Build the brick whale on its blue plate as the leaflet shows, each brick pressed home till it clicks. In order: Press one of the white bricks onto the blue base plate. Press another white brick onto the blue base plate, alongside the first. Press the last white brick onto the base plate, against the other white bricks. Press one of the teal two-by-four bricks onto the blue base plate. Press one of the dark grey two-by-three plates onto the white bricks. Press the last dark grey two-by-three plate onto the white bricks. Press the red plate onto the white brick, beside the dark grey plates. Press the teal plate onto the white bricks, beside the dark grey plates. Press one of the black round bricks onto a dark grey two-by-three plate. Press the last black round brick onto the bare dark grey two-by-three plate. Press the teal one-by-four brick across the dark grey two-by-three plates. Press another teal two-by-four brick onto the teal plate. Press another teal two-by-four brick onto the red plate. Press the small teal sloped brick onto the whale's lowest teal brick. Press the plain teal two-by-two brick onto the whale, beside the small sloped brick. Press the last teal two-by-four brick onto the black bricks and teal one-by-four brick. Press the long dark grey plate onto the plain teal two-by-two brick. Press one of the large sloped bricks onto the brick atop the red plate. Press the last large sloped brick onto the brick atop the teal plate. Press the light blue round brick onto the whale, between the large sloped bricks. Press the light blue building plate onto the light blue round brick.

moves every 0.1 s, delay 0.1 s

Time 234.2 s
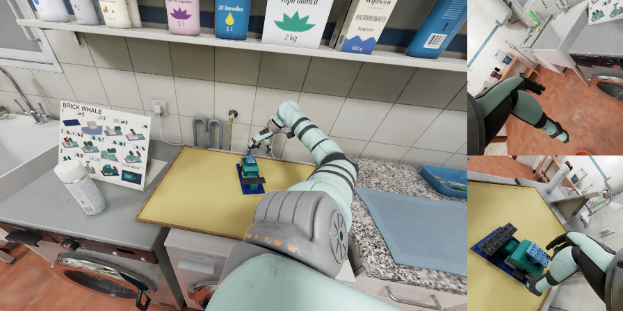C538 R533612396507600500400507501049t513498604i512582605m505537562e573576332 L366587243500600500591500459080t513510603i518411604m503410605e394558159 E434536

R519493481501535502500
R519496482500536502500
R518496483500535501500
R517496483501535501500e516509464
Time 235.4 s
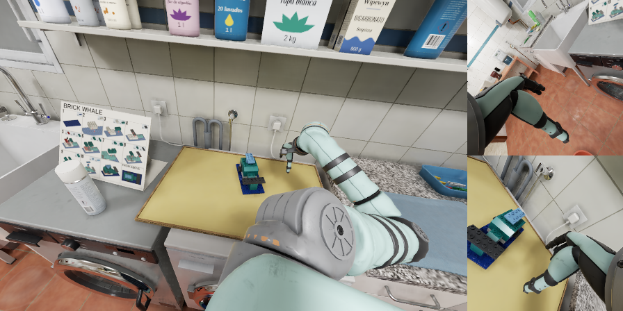C538 R555608376501600500497500600052t513495604i513584605m505537562e591588293 L366587243500600500591500459080t513510603i518411604m503410605e393558160 E434536

Re499503499
hold
hold
hold
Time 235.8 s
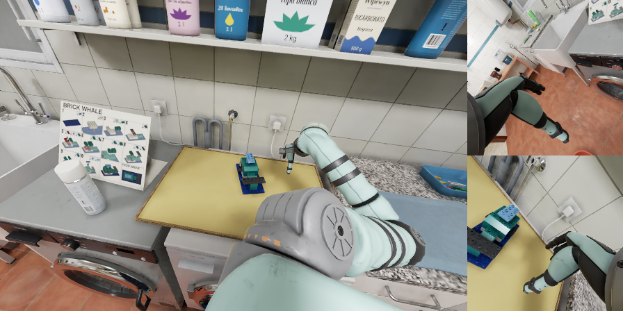C538 R556608375501600500505500600052t513495604i513584605m505537562e591590292 L366587243500600500591500459080t513510603i518411604m503410605e394558160 E434536

hold
hold
hold
hold
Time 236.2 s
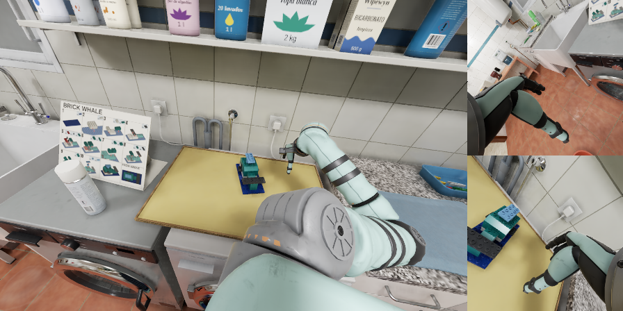C538 R556608375501600500505500600052t513495604i513584605m505537562e591590292 L366586243500600500591500459080t513510603i518411604m503410605e394558160 E434536

hold
hold
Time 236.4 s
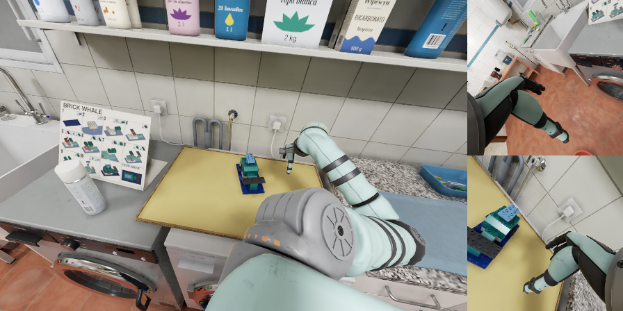C538 R556608375501600500505500600052t513495604i513584605m505537562e591590292 L366587243500600500591500459080t513510603i518411604m503410605e394558160 E434536

hold
hold
hold
R501498499
done
